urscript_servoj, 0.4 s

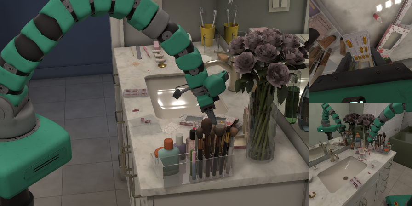R joints 61 15 -21 20 38 11 -3, 519 -442 91, 19 -26 -95, 78 63 -2, 59. Torso joints 384. Camera -801 -1218 934, 71 55 -45, 60 -80 -3
servoj([1.0668, 0.2635, -0.3740, 0.3558, 0.6573, 0.1871, -0.0480])
rq_move(119)
set_torso([0.384])

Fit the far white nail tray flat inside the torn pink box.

servoj([1.1813, 0.3018, -0.4102, 0.2945, 0.5327, 0.2059, 0.1099])
rq_move(126)
